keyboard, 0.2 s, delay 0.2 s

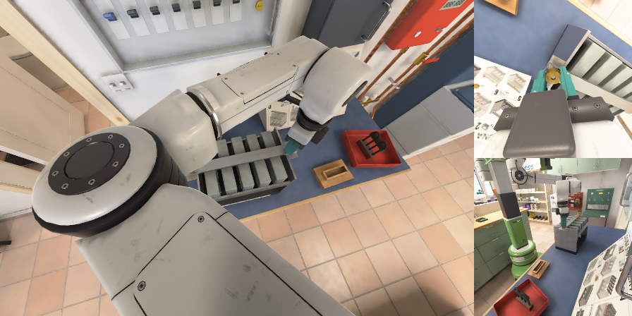R 164 412 224, 0 100 1, -62 0 -79, 29. Camera 650, 0 91 41, 100 0 0

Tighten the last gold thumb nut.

> e23 x8
